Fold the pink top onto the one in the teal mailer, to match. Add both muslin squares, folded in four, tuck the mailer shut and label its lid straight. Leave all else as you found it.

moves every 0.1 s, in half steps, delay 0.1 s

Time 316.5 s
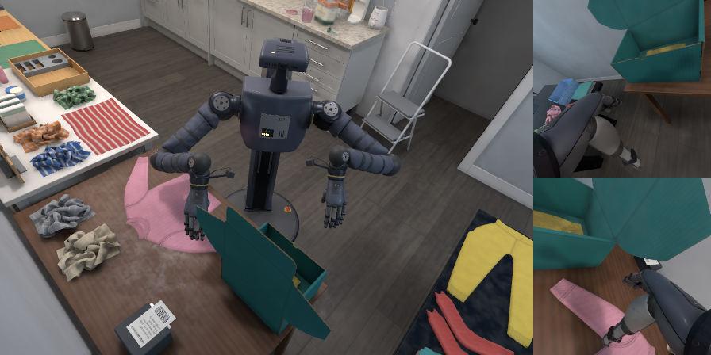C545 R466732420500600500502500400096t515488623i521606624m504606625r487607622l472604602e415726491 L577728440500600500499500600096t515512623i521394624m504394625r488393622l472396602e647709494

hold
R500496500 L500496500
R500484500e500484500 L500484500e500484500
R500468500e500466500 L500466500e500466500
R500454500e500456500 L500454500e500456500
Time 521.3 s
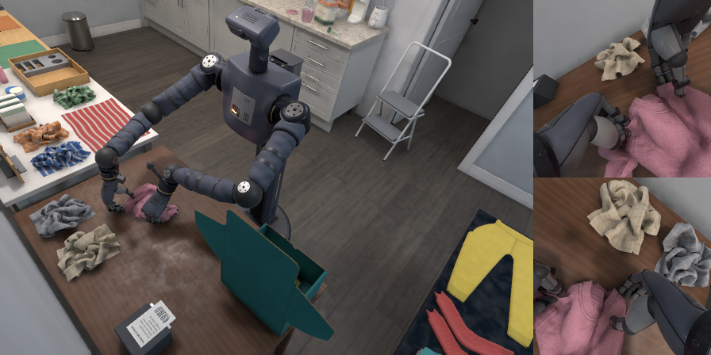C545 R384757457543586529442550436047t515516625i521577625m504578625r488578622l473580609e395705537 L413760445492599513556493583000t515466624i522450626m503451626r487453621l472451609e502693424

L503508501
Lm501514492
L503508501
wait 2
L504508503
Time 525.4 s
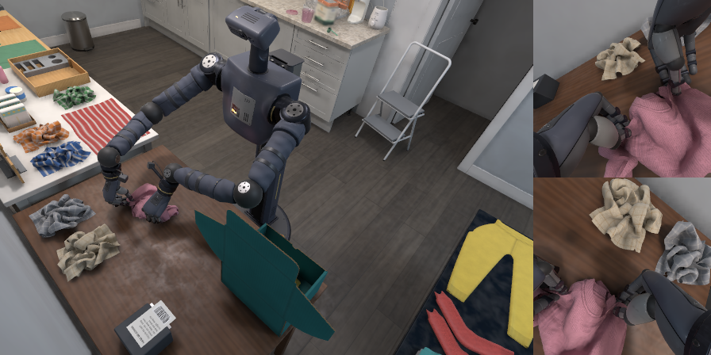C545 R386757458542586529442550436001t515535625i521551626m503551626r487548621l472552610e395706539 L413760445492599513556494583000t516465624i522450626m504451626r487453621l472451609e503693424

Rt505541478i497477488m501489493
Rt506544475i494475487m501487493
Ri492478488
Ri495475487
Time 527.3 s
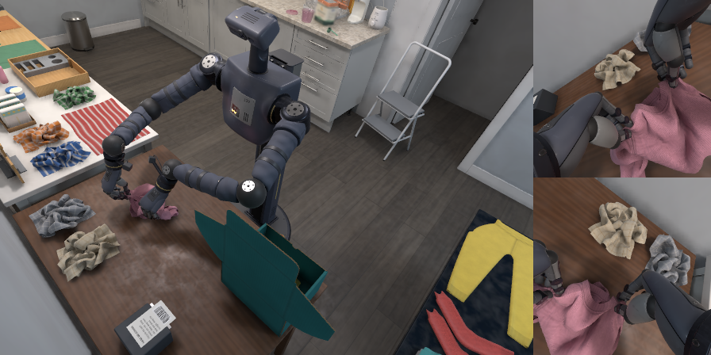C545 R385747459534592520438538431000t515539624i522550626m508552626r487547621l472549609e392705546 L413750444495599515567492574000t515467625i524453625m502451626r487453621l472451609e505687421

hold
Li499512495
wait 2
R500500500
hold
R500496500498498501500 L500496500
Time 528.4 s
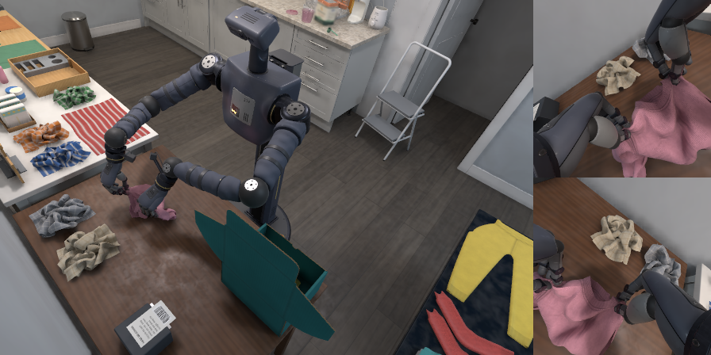C545 R384740460528595514441528424000t515539624i522550626m508552626r487547621l472549609e390705550 L413744442494599514572495569000t513467625i521452625m502452626r487453621l472451609e507684419

R497440513478484513500 L501444488497518504500
R499442512479482513500 L500444487497518504500
R499442512479482513500 L502446486497518504500
R499442512479484511500 L500444487497516504500
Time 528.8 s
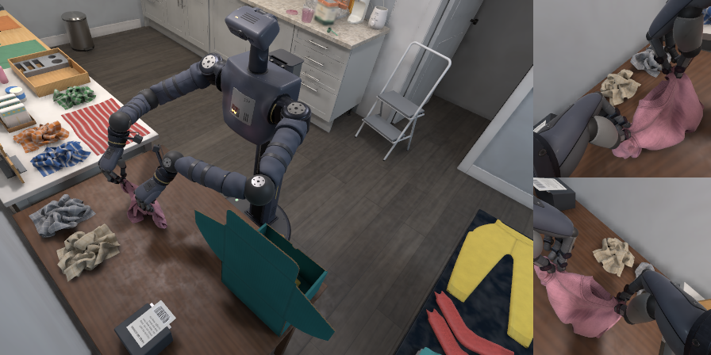C545 R384726462515599499451507413000t515539624i522550626m508552626r487547621l472549609e386701561 L413730439493599512582499558000t514467625i521452625m502452626r487453621l472451609e512676415

R496442504488488506500 L497444486499510503500e507464492
R490444494496494502500 L495444485498506501500
R489442488500496500500 L491446482500504500500
R489444488500496500500 L491446482500504500500
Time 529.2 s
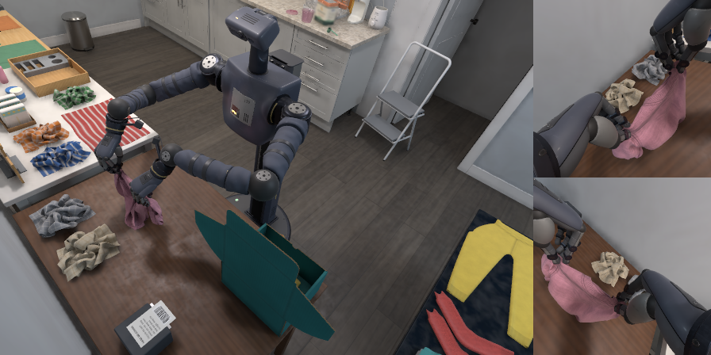C545 R382715462512599494456500410000t515539624i522550626m508552626r487547621l472549609e384699562 L412719436492599512585500553000t514467625i521452625m502452626r487453621l472451609e513671414

R490444489500496500500 L492444484500504500500
R490442489500496500500 L493442486500504500500
R490442489500496500500 L492444484500504500500
R490444489500496500500 L492446484500504500500
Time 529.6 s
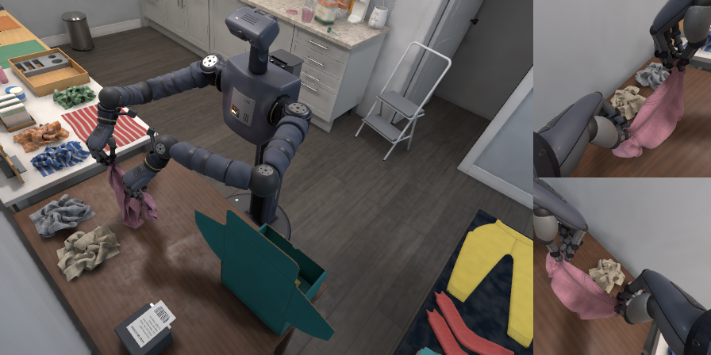C545 R380701459513599494459500409000t515539624i522551626m508552626r487547621l472549609e382691555 L410706432493599512587500550000t514467625i521452625m502452626r487453621l472451609e512664414

R490444489500496500500e494462479 L494444483500504500500e496468502
R489444488500496500500 L494444483500504500500
R488444490 L492444484500504500500
R491448491500496500500 L493450486t504473490i498513494m502508496
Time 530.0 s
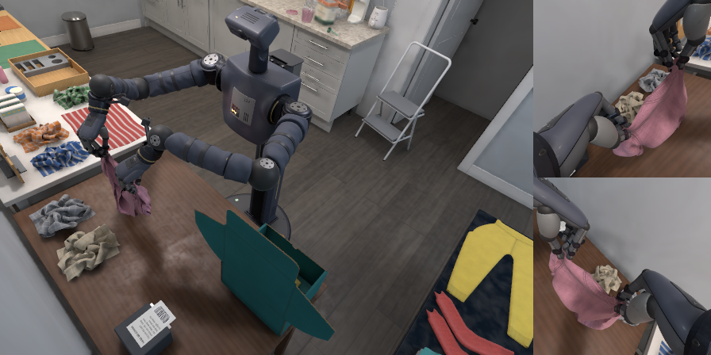C545 R377689457513599495461500408000t515539624i522551626m508552626r487547621l472549609e381684550 L408694429493599513588500548000t514467625i521452625m502452626r487453621l472451609e511658414

R495466494 L497468490498502501500t504468487i498515493m502509495
L500490496t504465485i496517492m503510495
Lt504462481i494518490m503511494
Lt505459478i495522488m502512493
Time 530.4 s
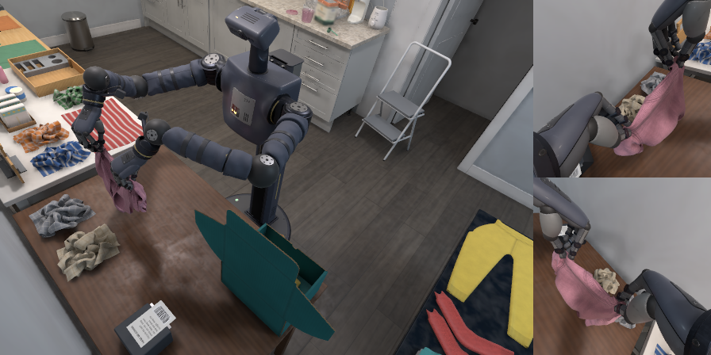C545 R377685456513599495463500407000t515539624i522551626m508552626r487547621l472549609e381681548 L408690427493599512588501547000t516465625i523451625m507452626r487453621l472451609e511656414

Lt506456475i495525487m499513492
Lm501513492
Lt506457475
Lt506456475
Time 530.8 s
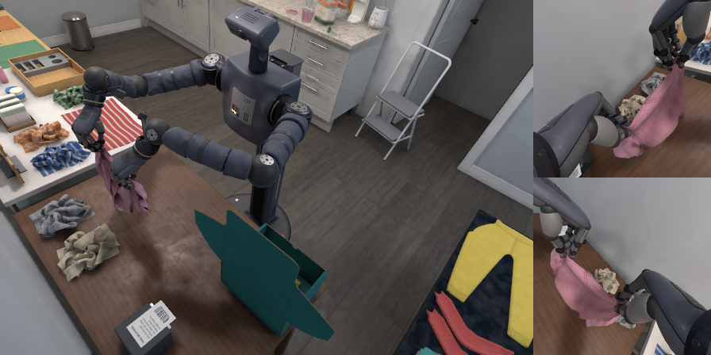C545 R377685456513599495463500407000t515539624i522551626m508552626r487547621l472549609e381681548 L408690428493599512588501547000t515465625i522451625m503453625r487453621l472451609e511656414

hold
R498498501
hold
hold
hold
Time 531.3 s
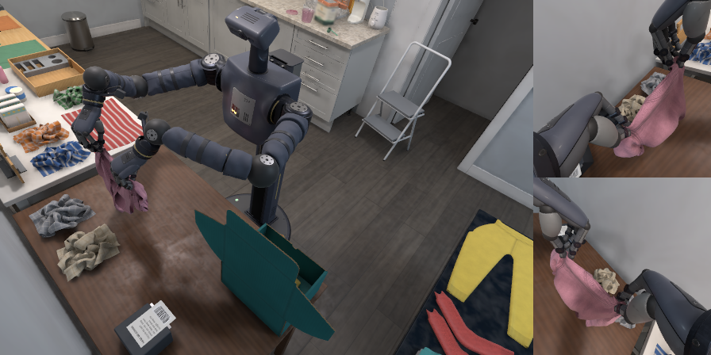C545 R377685456513599495463500407000t515539624i522551626m508552626r487547621l472549609e381681548 L408690428493599512588501547000t515464625i522451625m503453626r487453621l472451609e511656414

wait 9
R492486493 L494486492
R486472485 L487472484
R482466482 L483466479
R482468482 L483468479501500497500
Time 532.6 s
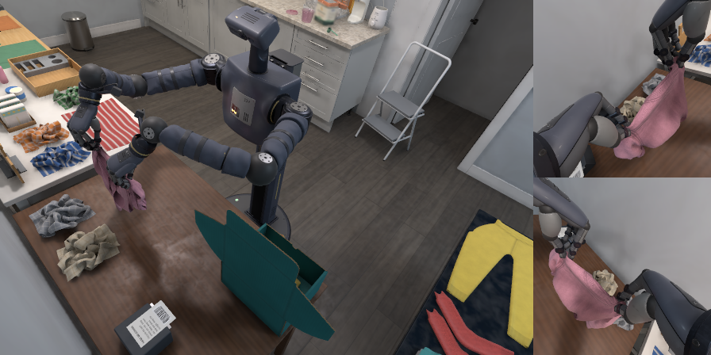C545 R375681453513599495463500407000t515539624i522551626m508552626r487547621l472549609e381679545 L406686425493599512588501547000t515464625i522451625m503453626r487453621l472451609e510655415

R481468480499502503500 L483468479
R482472482 L484472481
R487492488 L491492487
R496512496 L497514495
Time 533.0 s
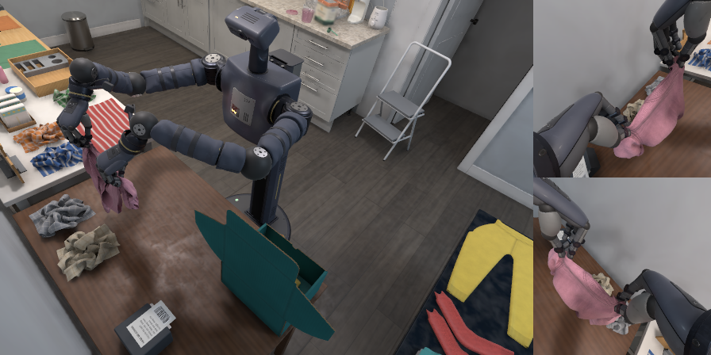C545 R371675449513599494462500408000t515539624i522551626m508552626r487547621l472549609e382674540 L402680421494599513588499547000t515464625i522451625m503453626r487453621l472451609e505652417

R497526499 L498526496
R498528501 L501528497e507506496
R509536513498498501500 L511536508497502504500
R522546527496496502500 L522544520
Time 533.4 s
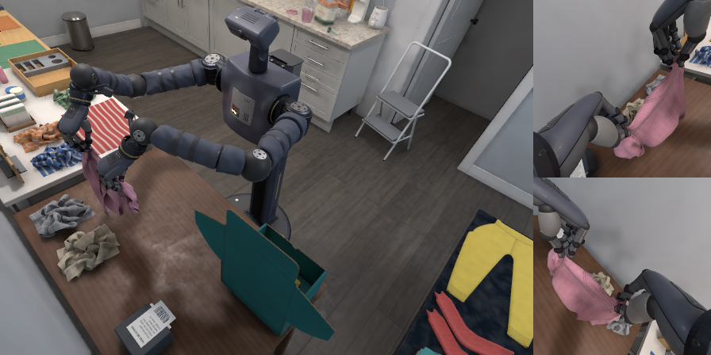C545 R371682450512599494462499407000t515539624i522551626m508552626r487547621l472549609e382678542 L402687421493599512589501546000t515464625i522451625m503453626r487453621l472451609e507654416

R528550533495496503500 L528548529497504504500
R528550533492498502500 L527546531496504506500
R528552533494496501500 L528550529496504506500
R528552533495496503500 L527550527498504505500
